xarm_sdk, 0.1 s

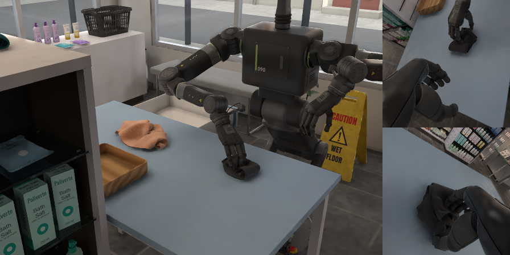R 417 63 824, 6 13 -99, 44 89 14, 64, tips 15 7 124, 21 86 126, 4 86 125, -13 87 122, -28 89 109. L 329 318 990, -10 10 -99, -70 70 14, 44, tips 15 -17 124, 21 -76 125, 4 -76 125, -13 -76 122, -27 -79 109. Base. Camera 1556 760 1557, -71 -57 -41, -62 78 0
right.set_servo_cartesian([416.9, 62.9, 823.7, 171.7, -0.3, 153.6])
right.set_gripper_position(567)
right.move_thumb(15.0, 7.5, 124.2)
right.move_index(20.8, 86.5, 125.6)
right.move_middle(4.1, 86.5, 125.4)
right.move_ring(-12.8, 87.0, 121.7)
right.move_little(-27.8, 88.5, 109.1)
left.set_servo_cartesian([329.4, 318.2, 990.3, 172.1, -0.1, -135.3])
left.set_gripper_position(394)
left.move_thumb(14.6, -16.8, 123.9)
left.move_index(21.2, -76.0, 125.4)
left.move_middle(3.7, -76.4, 125.2)
left.move_ring(-12.6, -76.3, 121.9)
left.move_little(-27.4, -78.6, 109.3)
base.move(0.0, 0.0, 0.0)

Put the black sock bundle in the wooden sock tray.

right.set_servo_cartesian([417.1, 62.3, 822.0, 171.9, -0.3, 153.6])
right.set_gripper_position(545)
right.move_thumb(15.0, 10.5, 124.2)
right.move_index(20.8, 84.3, 125.6)
right.move_middle(4.5, 83.9, 125.4)
right.move_ring(-12.7, 84.6, 121.7)
right.move_little(-27.8, 86.0, 109.1)
left.set_servo_cartesian([329.5, 318.3, 990.3, 172.1, 0.0, -135.3])
left.move_thumb(14.8, -16.2, 123.9)
left.move_index(20.7, -75.8, 125.6)
left.move_middle(3.8, -75.8, 124.9)
left.move_ring(-12.6, -76.4, 122.0)
left.move_little(-27.7, -78.2, 109.3)
base.move(-0.2, 0.1, 0.0)
